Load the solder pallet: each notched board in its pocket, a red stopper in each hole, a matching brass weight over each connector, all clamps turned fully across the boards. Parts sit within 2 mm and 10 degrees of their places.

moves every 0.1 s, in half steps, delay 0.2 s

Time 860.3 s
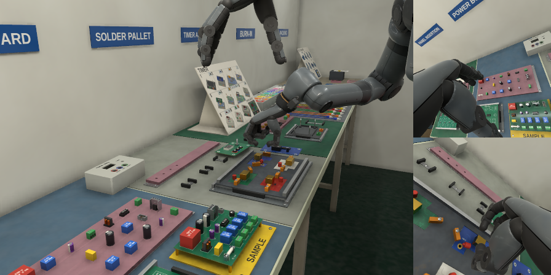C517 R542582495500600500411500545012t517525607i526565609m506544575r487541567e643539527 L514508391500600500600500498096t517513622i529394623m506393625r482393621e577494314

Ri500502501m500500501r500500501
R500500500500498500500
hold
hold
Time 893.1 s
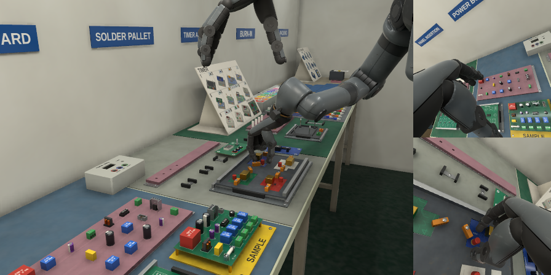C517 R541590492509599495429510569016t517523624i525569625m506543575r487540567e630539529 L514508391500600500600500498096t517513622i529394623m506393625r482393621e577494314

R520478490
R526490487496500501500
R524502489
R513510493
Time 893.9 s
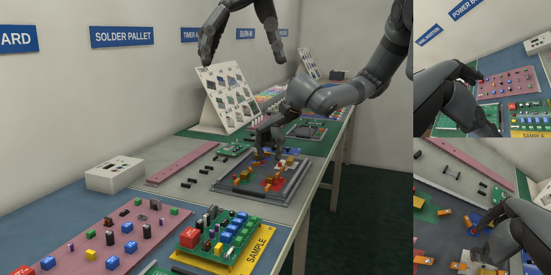C517 R547587489508599492429512569016t517523624i525568625m506543575r487540567e635538529 L514508391500600500600500498096t517513622i529394623m506393625r482393621e577494314

Ri500504501
hold
R502504500i500505501
R504496497
R504488497i500505501
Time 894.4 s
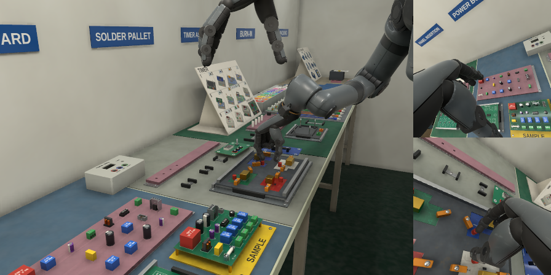C517 R546588490508599492429511569015t517523624i525566624m506543575r487540567e634538530 L514508391499600500600501498096t517513622i529394623m506393625r482393621e577494314

R502484498
R502488500i500499500
hold
Ri500498500
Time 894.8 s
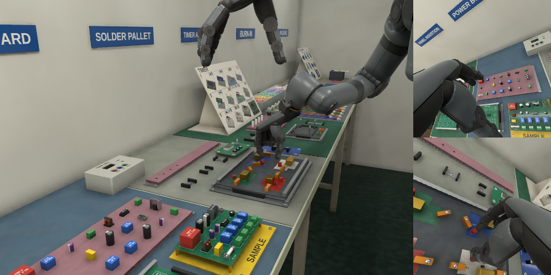C517 R547585489508599492429512569017t517523624i526571626m506543575r487540567e634538530 L513508391500600500600500498096t517513622i529394623m506393625r482393621e577494314

hold
hold
R492488491502496500500
R484478481504490501500
R470484461511480504500
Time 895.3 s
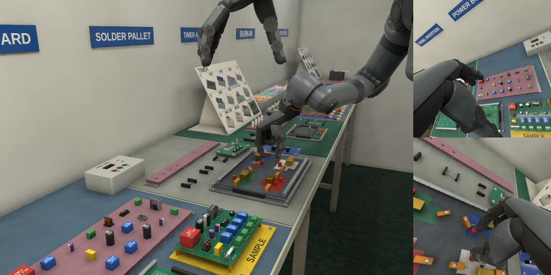C517 R547585489509599492428512569016t517523624i525569625m506543575r487540567e634538530 L514508391500600500600500498096t517513622i529394623m506393625r482393621e577494314

R457496447518472507500
R462504452516476507500
R475508468509484504500
R489506486505492503500
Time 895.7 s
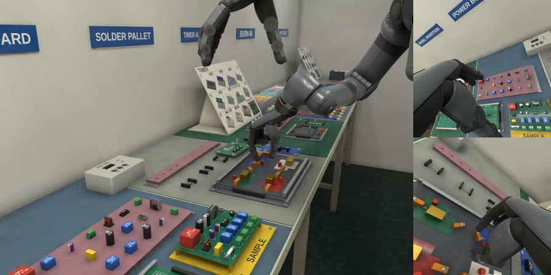C517 R541582482506600501419504559016t517523624i525569625m506543575r487540567e625539528 L514508391500600500600501498096t517513622i529394623m506393625r482393621e577494314

R497502496500498502500
hold
hold
Rt508507500i500494499m500493498r500495499
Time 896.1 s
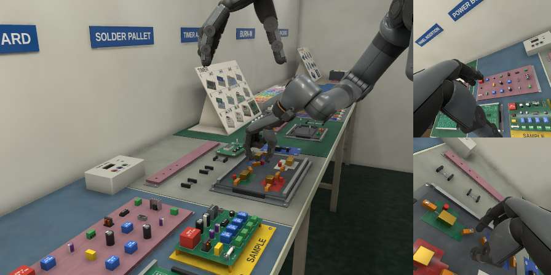C517 R537583478504600506415500553016t517523624i525569625m506543575r487540567e620540526 L514508391500600500600500498096t517513622i529394623m506393625r482393621e577494314

Rt517523496i499487497
Rt516533487i499488497r500495500
Rt513534481i499489497m500498499r500497502
Rt508531476i499490497
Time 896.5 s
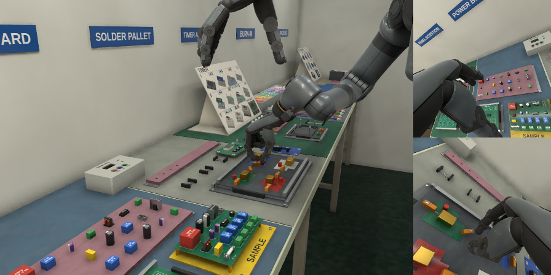C517 R537583478504600506415500553000t529538622i525560624m506537573r487536566e621540526 L513508391500600500600500498096t517513622i529394623m506393625r482393621e577494314

Rt504525476r500499501
Rt502520480
Rt502512487
Ri500499500
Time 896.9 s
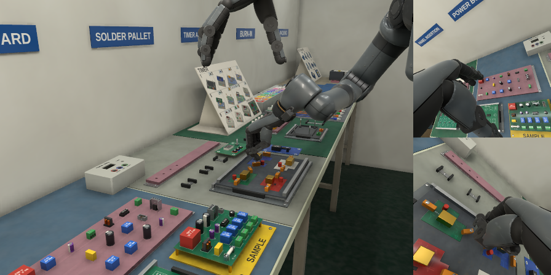C517 R537583478504600506415500553000t541573597i524550621m506536573r488533568e621540526 L514508391500600500600500498096t517513622i529394623m506393625r482393621e577494314

Rt500503494
hold
hold
R500514500t499501498
R498528500e500498502
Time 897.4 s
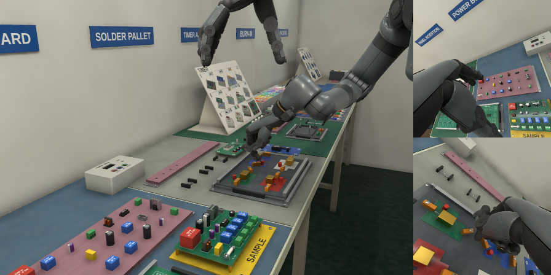C517 R537583478504600506415500553000t543581587i524549621m506536573r488533568e621540526 L514508391500600500600500498096t517513622i529394623m506393625r482393621e577494314

R500532500
R500528500
R498520500
R496512499
